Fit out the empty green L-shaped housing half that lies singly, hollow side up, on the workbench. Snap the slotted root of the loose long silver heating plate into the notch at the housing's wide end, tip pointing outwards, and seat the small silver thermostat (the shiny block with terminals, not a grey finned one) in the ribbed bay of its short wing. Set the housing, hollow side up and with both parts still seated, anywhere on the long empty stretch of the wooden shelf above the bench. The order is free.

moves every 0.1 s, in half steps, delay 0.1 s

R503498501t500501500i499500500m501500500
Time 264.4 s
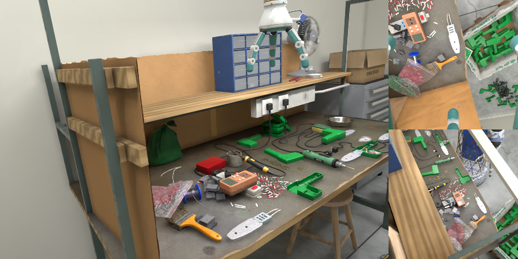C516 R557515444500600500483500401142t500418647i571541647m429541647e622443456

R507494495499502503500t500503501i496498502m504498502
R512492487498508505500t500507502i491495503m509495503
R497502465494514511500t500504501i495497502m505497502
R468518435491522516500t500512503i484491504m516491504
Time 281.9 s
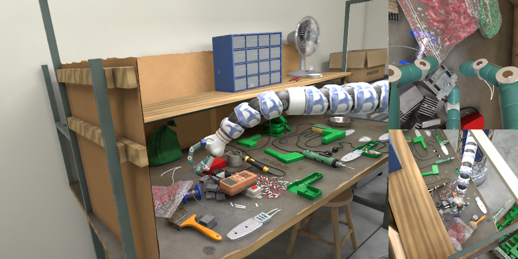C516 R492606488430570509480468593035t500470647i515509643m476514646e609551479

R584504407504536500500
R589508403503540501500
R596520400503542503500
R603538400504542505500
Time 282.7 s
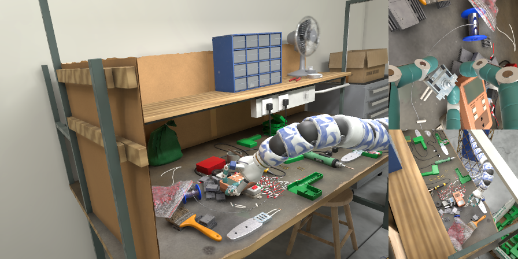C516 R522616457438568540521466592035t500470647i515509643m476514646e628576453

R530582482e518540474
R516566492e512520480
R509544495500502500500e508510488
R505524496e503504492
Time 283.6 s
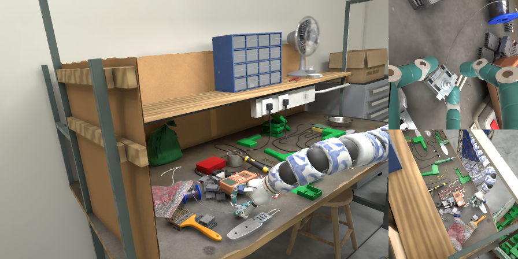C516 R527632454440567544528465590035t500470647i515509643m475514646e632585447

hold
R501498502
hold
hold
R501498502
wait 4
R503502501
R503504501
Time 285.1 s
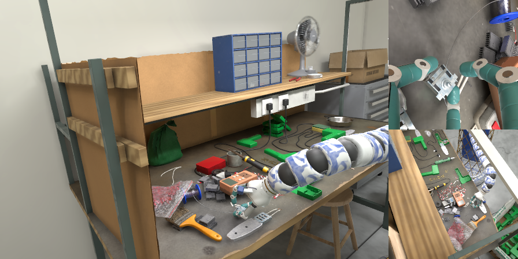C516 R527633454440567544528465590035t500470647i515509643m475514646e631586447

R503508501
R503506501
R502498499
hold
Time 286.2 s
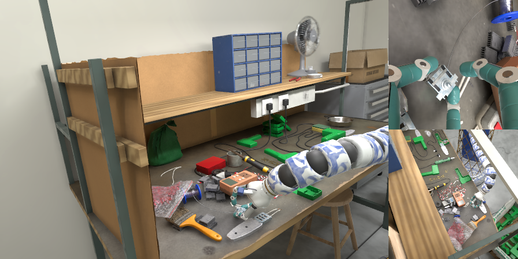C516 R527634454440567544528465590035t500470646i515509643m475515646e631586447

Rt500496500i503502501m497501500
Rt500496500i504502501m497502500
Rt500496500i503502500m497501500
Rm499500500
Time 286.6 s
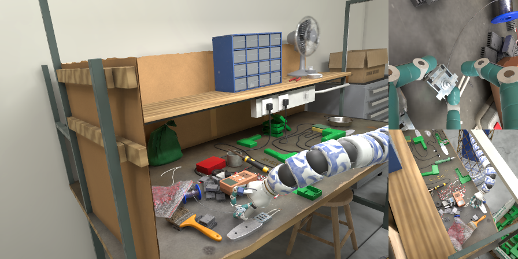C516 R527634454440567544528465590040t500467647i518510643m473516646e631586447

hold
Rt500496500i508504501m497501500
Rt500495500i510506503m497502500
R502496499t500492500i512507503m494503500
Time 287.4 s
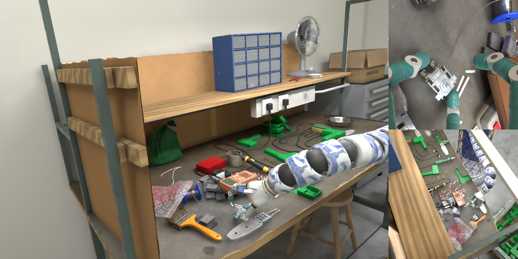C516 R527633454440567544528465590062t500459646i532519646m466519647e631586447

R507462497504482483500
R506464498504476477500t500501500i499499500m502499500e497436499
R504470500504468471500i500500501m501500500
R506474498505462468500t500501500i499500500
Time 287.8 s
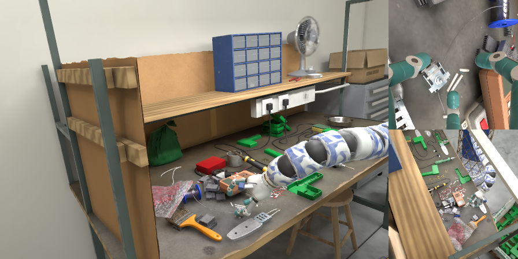C516 R528628453442571541517462591063t500460646i534520646m466520647e631580447

R504476500504458466500
R504482500504456466500i499499500m501499500
R503484501503454469500t500501500m500499500
R501486502502452471500i499499500m501499500
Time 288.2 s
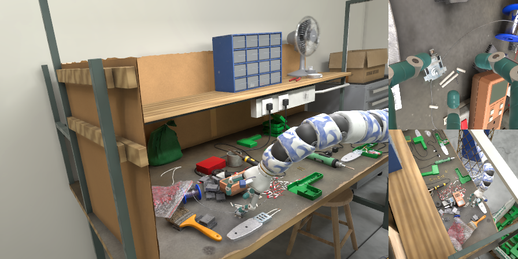C516 R529625453448580530489459590062t500461647i533519646m467519647e630567448

R501488504500452472500t500505499i495497499m506497499
R501492504500452472500t500501500i499499500m501500500
R500490500499450475500i500501500
R500492500498450477500t500499501i501501501e462446536
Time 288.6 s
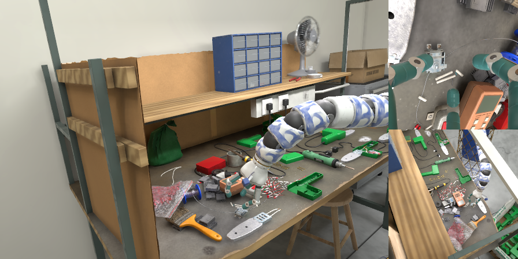C516 R529624453455588518458462582055t500464646i530517646m470517646e625555452

R501492502496448478500e464464544
R499492503495448481500t500501500i499499500m502499500e462484545
R500496504493446481500i500499500m501500500
R499494503492446484500t500502500i498499500m501499500
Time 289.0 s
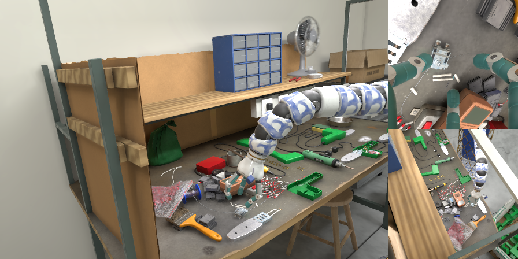C516 R529623453464593505432470566058t500463647i531518647m468518646e620548458

R499496503490446487500t500501500i499500500
R500496504491448488500t500502500i498499500m502499500
R500498504489452489500t500501500i501500500m501500500
R501498502490456491500i501500500m500501500
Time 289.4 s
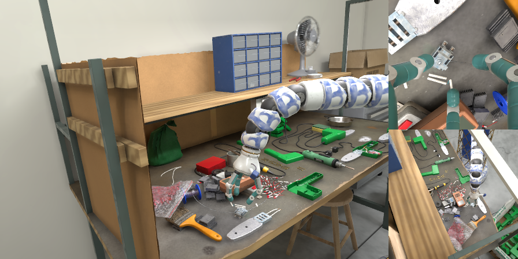C516 R528623453472596491412479543055t500464647i530518647m469518646e613543466

R501498504491462493500i501500500m499500500
R501498504492468495500
R503498501492476497500i499500500
R501498502495482498500
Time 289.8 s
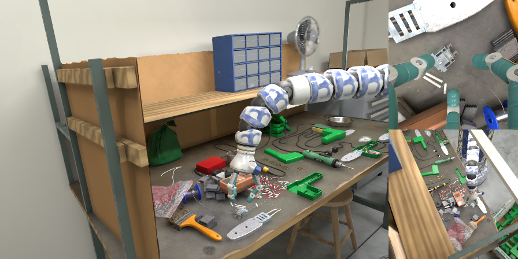C516 R528623453480596481404484523054t500465647i531517647m470518646e607537473

Re504574505
R501498502
hold
hold
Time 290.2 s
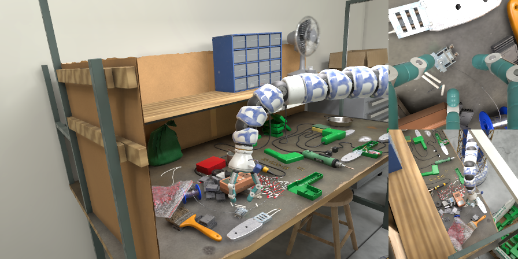C516 R528623454483596477402486517054t500465647i530517647m469517646e605539476

hold
hold
hold
hold
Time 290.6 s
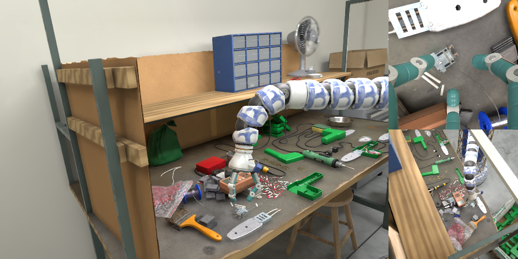C516 R528623453482596477402486516054t500465647i530517647m469517646e607545475

hold
hold
hold
R504498499
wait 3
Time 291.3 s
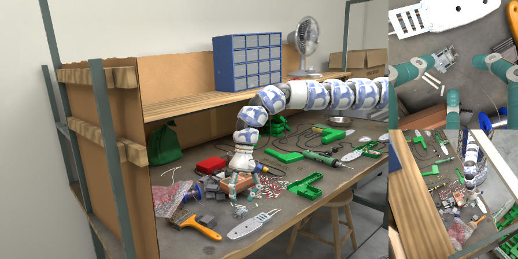C516 R529623453482596477402486516054t500465647i530517647m469517646e607545475

R500516494m501500500
R497532486497500499500t500501500i499499500
R493548483
R491552482
R493548483
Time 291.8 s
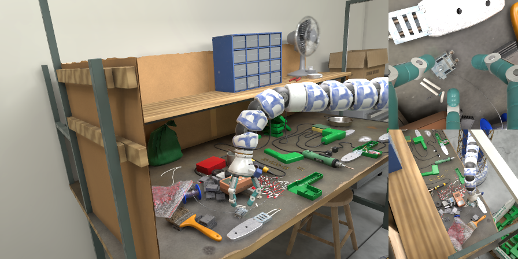C516 R528627451483596476402487516053t500466647i529517647m470517646e605547474

R498538488i499500500
R500522494t500504499i495497499m504497499
R501508497t500505500i496498500m504498500
R502500499m504498500
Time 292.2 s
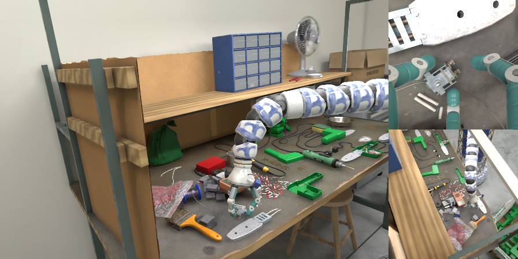C516 R527635449483596476402487516050t500467647i528516647m471517646e603550474

R503498501t500501500i498499500m502499500
R504498500t500505498i492496497m507496498
Rt500505500i496498500m503498500
R503498503t500504501i497498501m503498501
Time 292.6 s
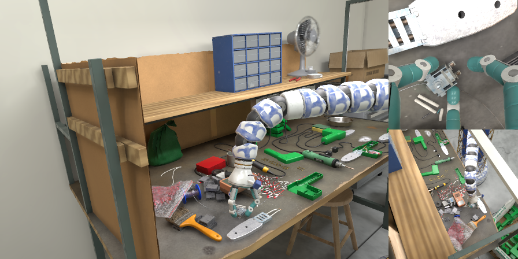C516 R527635449483596476402487516040t500472646i523514646m475514646e603550474

R503500503t500498501i502501501m498501501
Rt500500499i498499499m503498499
Rt500504498i494496497m507496497
Rt500510497i488493496m512493496
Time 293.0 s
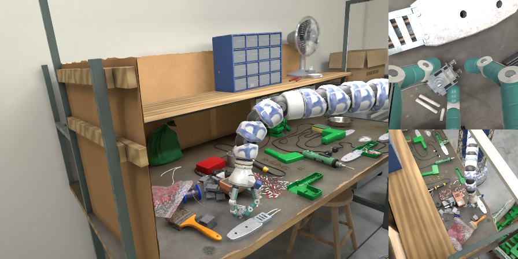C516 R528635450483596476402487516036t500473646i521512646m477513646e604550474

hold
Ri494497498m508492497
Rt500508497i498499499m506490496
hold
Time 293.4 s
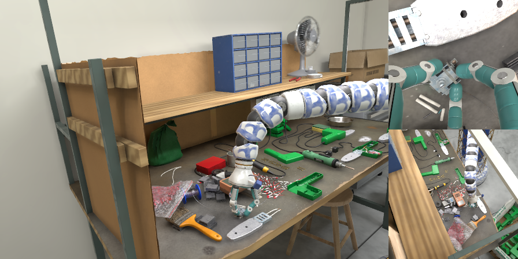C516 R528635450483596476402486516023t500476646i511506643m482514646e604550474

hold
hold
R501498502e502510499
Rm505489496
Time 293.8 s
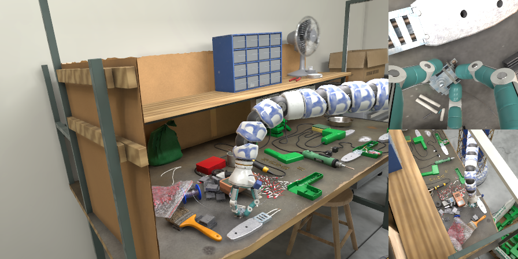C516 R528635450483596476402486516023t500476646i510506642m482514646e604550474

hold
hold
hold
R502498499
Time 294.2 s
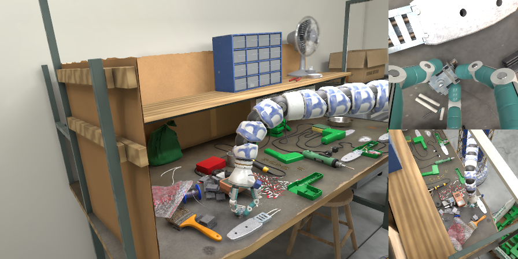C516 R527635450483596476402486516023t500476646i510506642m481513646e604552474

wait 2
Re508588521
Re508602525
Rm506488496e509602529
Re506584526
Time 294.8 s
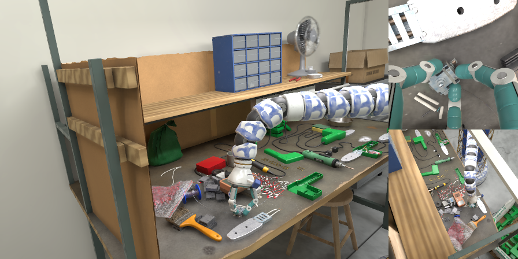C516 R527635451483596476402487517023t500476646i510506642m481513646e604556475

R512498491e502562523
Re500542522
Re496534523
Re495528521
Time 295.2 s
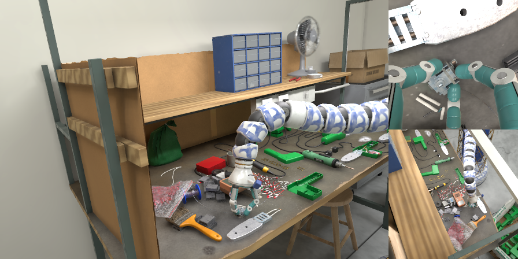C516 R527635450483596476402486516023t500476646i510506642m480513646e605567479

Re493528522
Re492524518
Re493522520
Re491520516
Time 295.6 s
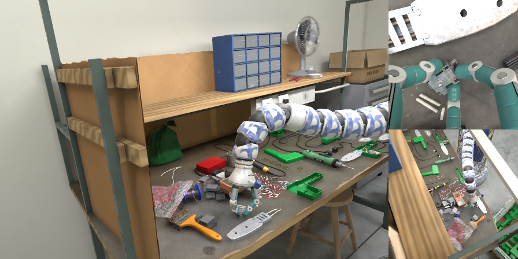C516 R527635450483596476402486516023t500476646i510506642m480513646e604572482

Re490522519
hold
Re491518516
Re489520517
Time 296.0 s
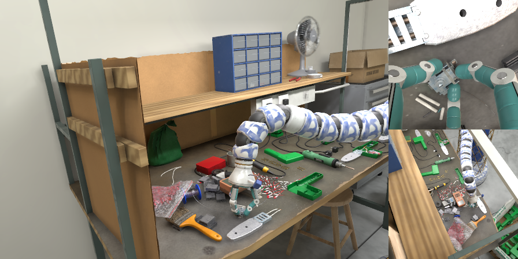C516 R527635450483596476402486516023t500476646i510506642m480513646e603575485

R504496499
R503484501
R507472502497500503500
R518456508495500510500
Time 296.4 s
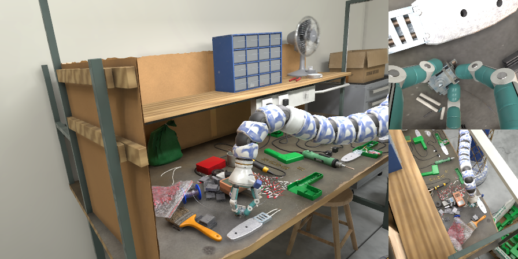C516 R528634450483596476402486516023t500476646i510506642m480513646e602578487

R531448514493500516500
R543448518493500520500
R550454519491500521500
R555462520489498521500
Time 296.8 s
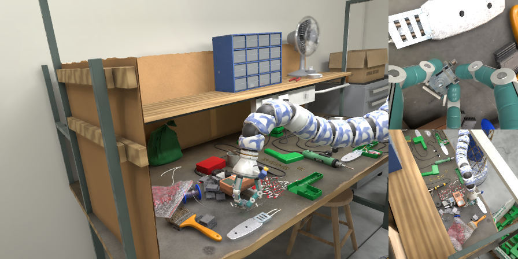C516 R531626452475593473404479517023t500476646i510506642m480513646e606581496

R555466521488498524500
R560472522489498526500e543532612
R560476522490498523500
R554482518490498519500
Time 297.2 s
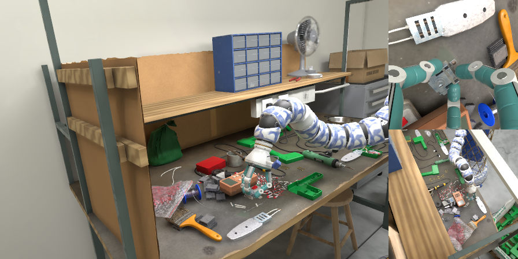C516 R539620455462587468408466519024t500476646i510506642m480513646e613588514

R537488512492498514500
hold
R507496502
hold
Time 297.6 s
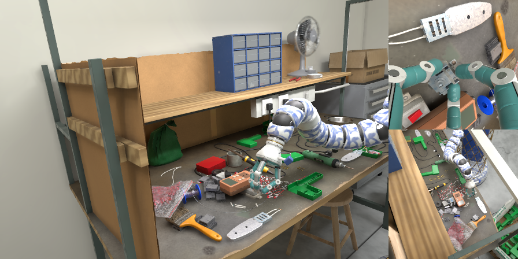C516 R546618457454581465411458520024t500476646i510506642m480513646e618591525

hold
R502498499
R502490499
R502476499e500476500
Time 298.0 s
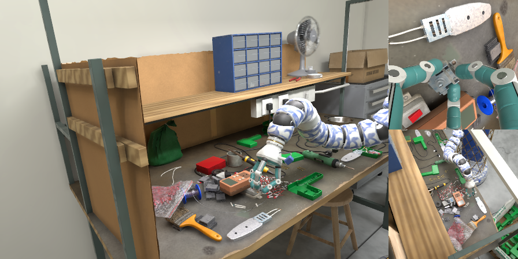C516 R546617458454581464411458519024t500476646i510506642m480513646e618591525

hold
hold
hold
hold
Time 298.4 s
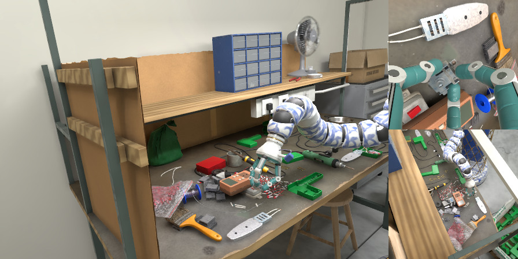C516 R546615458454581464411458519024t500476646i510506642m480513646e618588526

hold
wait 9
R502496499
R502488499
R502474499e498480501
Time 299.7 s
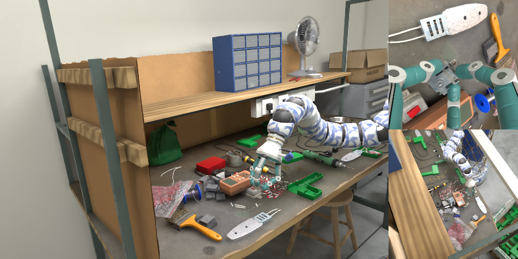C516 R546615458454581464411458519024t500476646i510506642m480513646e618588526

R501460497e500460500
R501446497e499446498
R501434497e497436499
R502432499e497436499
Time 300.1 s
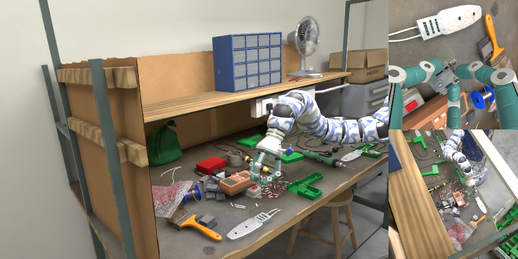C516 R546609458454581464411458519024t500476646i510506642m480513646e618583526

R502434499e497438499
R502440499e500442500
R502440499e500440500
R502440499e500440500
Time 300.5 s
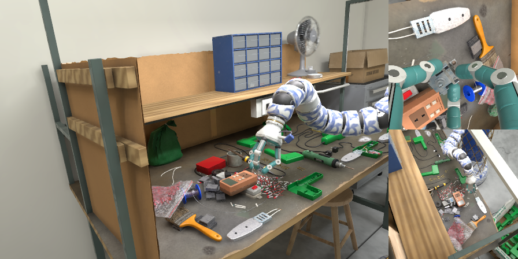C516 R546599458454581464411458519024t500476646i510506642m480513646e617572526

R502448499e503444501
R502464499
Re497484499
R501492497e497496497
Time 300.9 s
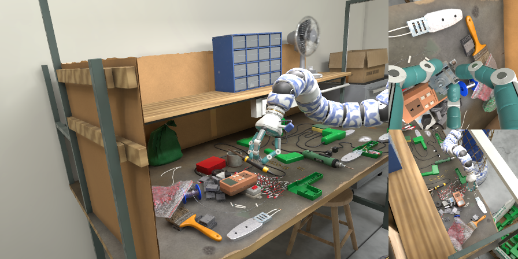C516 R546590458454581464411458519024t500476646i510506642m480513646e618563526

R501476497e499482498
R503464497e499466498
R504450499t501507498e500452500
R502452499e500452500
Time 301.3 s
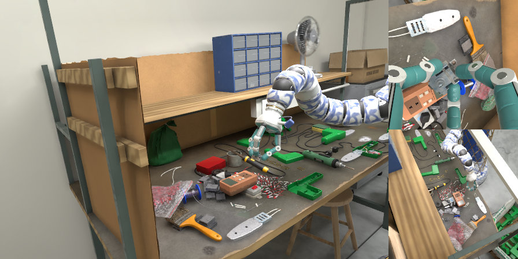C516 R546586457454581464411458519024t500476646i510506642m480513646e617560526

R502446499e497448499
Rt501509497m507489495e498464501
R499466498e501464497
R499472496e500464496
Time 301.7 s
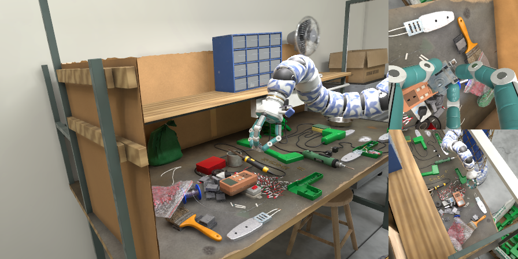C516 R546578458454581464411458520024t500476646i510506642m480512646e617552526

R501472497
R502482499
hold
hold
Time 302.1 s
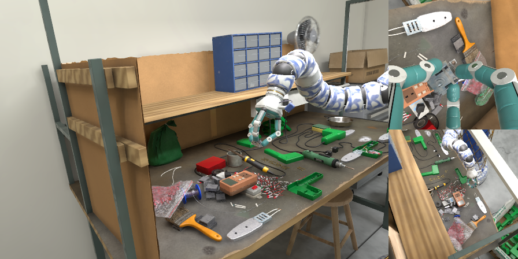C516 R546574458454581464411458519024t500476646i510506642m480512646e618548526

hold
hold
R504498499
R517508504
R534518510
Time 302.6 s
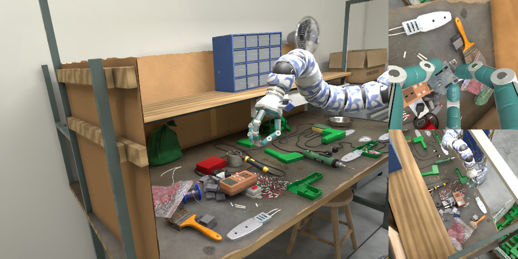C516 R546574458454581464411458519024t500476646i510506642m480512646e618548526

R556534517
R574548525501502497500
R593566530500504494500
R605574534500508489500
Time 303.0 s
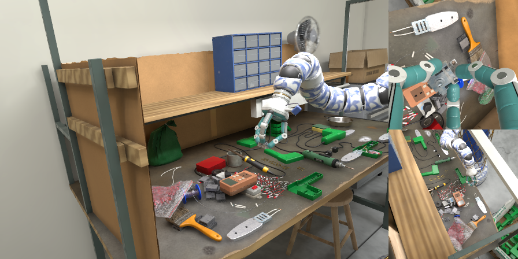C516 R553579460453581465412458520024t500476646i510506642m480512646e621551532

R613580538498512484500
R616584539498516477500
R613586538499522470500e546542540
R606588536501526465500e536522533
